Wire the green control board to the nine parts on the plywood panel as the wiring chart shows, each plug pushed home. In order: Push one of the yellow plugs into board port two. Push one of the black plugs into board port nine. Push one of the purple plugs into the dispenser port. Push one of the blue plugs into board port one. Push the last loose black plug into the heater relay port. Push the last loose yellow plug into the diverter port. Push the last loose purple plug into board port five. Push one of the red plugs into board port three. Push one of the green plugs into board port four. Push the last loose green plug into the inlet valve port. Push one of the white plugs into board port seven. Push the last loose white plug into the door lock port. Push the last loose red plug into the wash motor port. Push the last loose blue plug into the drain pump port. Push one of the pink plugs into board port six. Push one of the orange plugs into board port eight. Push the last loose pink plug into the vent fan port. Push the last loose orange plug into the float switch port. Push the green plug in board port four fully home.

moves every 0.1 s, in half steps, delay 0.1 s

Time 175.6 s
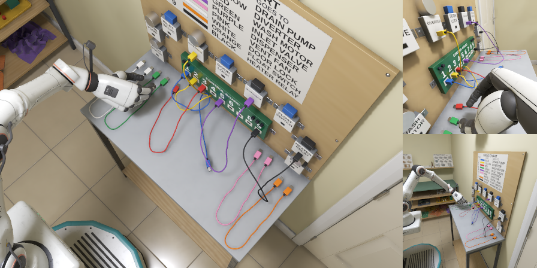C567 R449819435542571556578503437015t521541677i522592678m509562605r486557594l470555585e377714338

R532554523500514500500
R527544512501518498500
R518526504i501500500
hold
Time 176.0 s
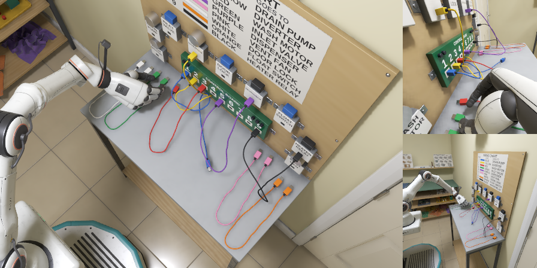C567 R455830439548571551571503430015t521540677i522592678m508562606r486557594l470555585e379724347

R501496496502500501500m499500500
hold
R503500499
R509506505502498501500
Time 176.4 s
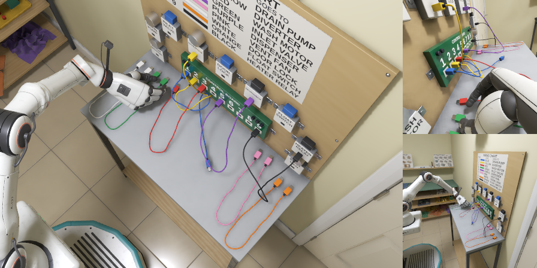C567 R456831439549571552570504429015t521540677i523592678m508562606r486557594l470555585e380726347

R515512510502496501500m499500500
R512516507502496501500
R506514502i501500500
R501514498m499500500
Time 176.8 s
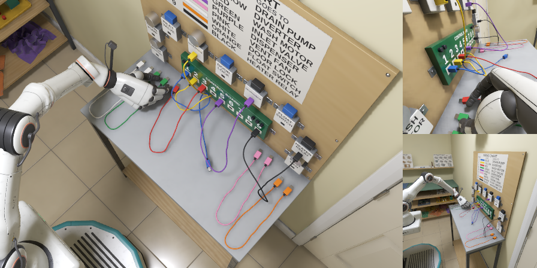C567 R458834441547570553572505430015t521540677i523592678m507562606r486557594l470555585e381728349

R501514498i501500500m498500500
Ri501500500
Ri501500500
hold
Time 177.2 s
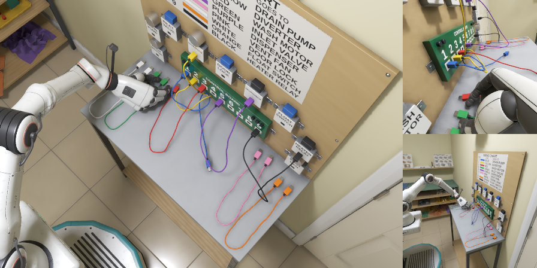C567 R458837442547570553572505431015t521541677i525592678m506562606r486557594l470555585e382729350

Ri501501500m499500500
R499498497t500503500i499500500
R497500501t500506500i500498500
R496500505
R496500505t500505500m499500500
Rt500505500i501497500
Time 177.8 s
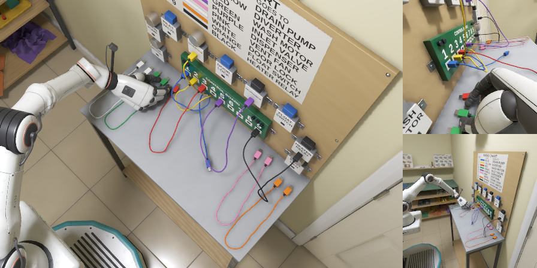C567 R458837442547570553572505431010t522545677i526590678m505562606r486557594l470555585e381730350

R501500498t499504500m499500500
Rt499505500m498500500
Rt499505500i501496500
Rt499505500i500496500m500501500
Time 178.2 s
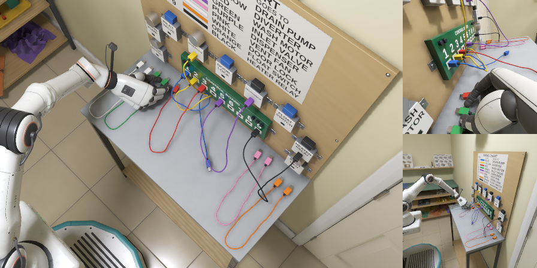C567 R457837443547570554572505431004t523550677i528588678m503562605r486557594l470555585e381730350

Rt499502499i498500499m502500500
Rt499507497i497495497m503500498r500500498l500500499
Rt500512495i498489496m502499495r500500496l501500496
Rt500515495i500486496m502499495r500500496
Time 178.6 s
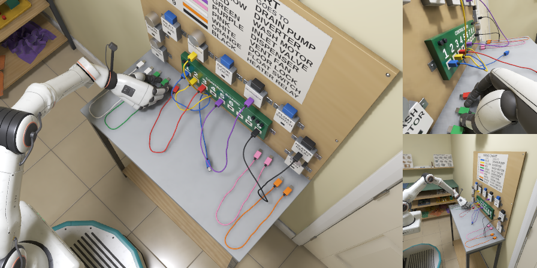C567 R458837443547570554572505431001t523552677i526587678m506562604r486557593l470555584e381730350

Ri500486496m501500495r500500496l501501496
Rm502500496r500500496l501501496
Ri499487496m501500496r500500496
Rm501500496r500501496l500501497
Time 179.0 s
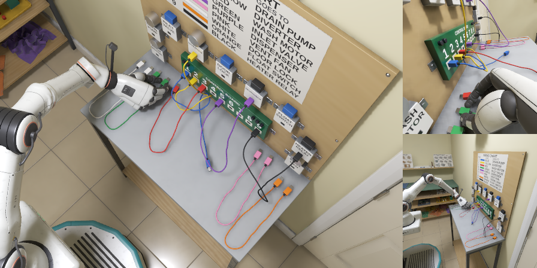C567 R458837443547570553572505431000t522553676i525586678m507562599r486557588l470556579e381730350

Rm501500496r499501496l500501497
R498498495t501516495i501485495m501500496r499501496l500501497
R493480491t501517494i501484494m501500496r499501496l500501497
R488456485i501483494m500501497
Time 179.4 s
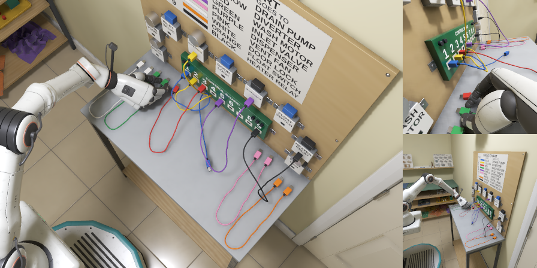C567 R458837443547570553572505431000t521553676i524586678m509561594r486557583l470557575e381730350

R485428477t502515495i501485495m500501497r500502498l500501498
R484414468498500499500t502513496i502487496m500502498l500501499
R492406459496500499500t502515495i502485495r500502499l500501499
R502404449496502499500t502517494i502483494r499502499
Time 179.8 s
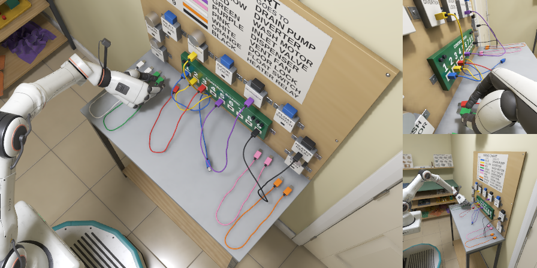C567 R454821437547570553572504431001t520553676i523586677m509563589r486559580l469559573e378716340

R517410442496502499500
R531420435i503483495
R548436428496502499500
R564450426
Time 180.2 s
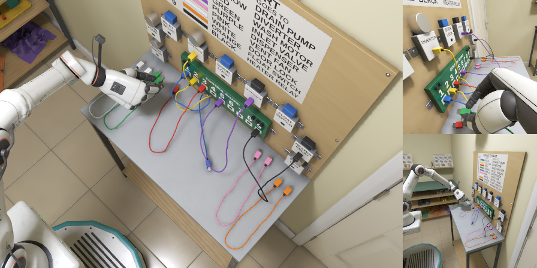C567 R457804426548571552572502431001t519553676i522586677m509564589r485560580l469559572e377706329

R573472429
R580488429
R586498436
R590504448
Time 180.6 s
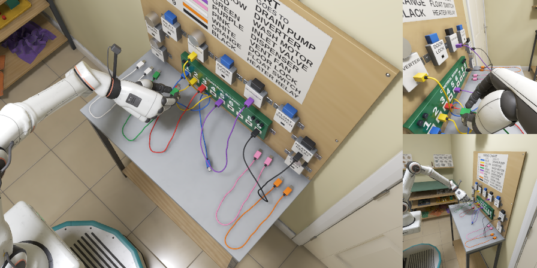C567 R475798409548571551572501430001t519553676i523586678m509564589r485561580l469559572e383700317

R588516486
R580528521
R555536531
R528536521t501516495i502482494
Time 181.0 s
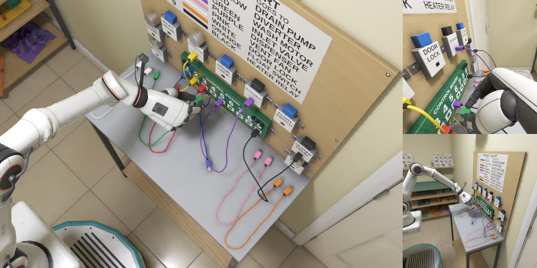C567 R492802407548572551572501430000t519553676i523586678m509564589r485561580l469559572e390704320

R511534511
R505534504
R502520501t502514496i503485495r500501499
R500506500t502508498i502491497m500501499
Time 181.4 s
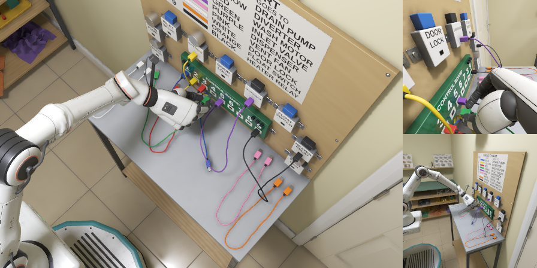C567 R496810411549571550571501430001t518553676i522586678m509564589r485561580l469559572e394710326

R498498499t501507498
Rt504508498i500494498
hold
Rm500499501
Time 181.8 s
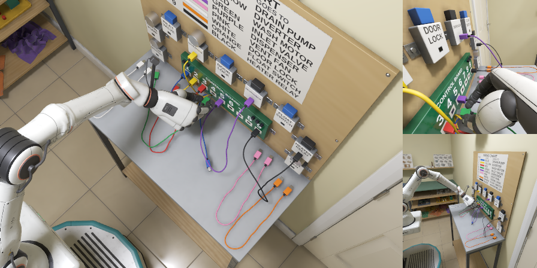C567 R496811411549571550571501430002t518552676i523586677m509565588r486561579l469559572e394710327

hold
hold
R501488498
R499478497
